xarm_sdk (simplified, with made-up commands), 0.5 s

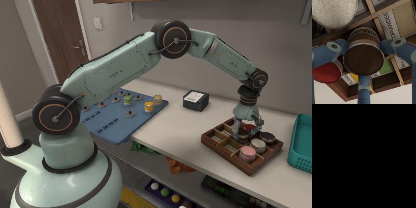R 413 -488 74, 0 0 -100, -8 100 0, 47, tips 0 -32 146, 26 16 146, -27 16 146. Base. Camera -316 -475 605, 77 41 -49, 44 -90 -6
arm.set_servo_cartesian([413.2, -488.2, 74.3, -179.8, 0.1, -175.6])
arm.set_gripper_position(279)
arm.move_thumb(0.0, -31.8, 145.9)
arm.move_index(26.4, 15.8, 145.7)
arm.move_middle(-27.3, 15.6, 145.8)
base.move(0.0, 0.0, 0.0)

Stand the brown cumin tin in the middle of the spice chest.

arm.set_servo_cartesian([413.3, -488.5, 65.3, -180.0, 0.6, -175.6])
arm.set_gripper_position(317)
arm.move_thumb(0.0, -36.1, 146.1)
arm.move_index(30.1, 18.1, 146.0)
arm.move_middle(-30.6, 17.7, 146.3)
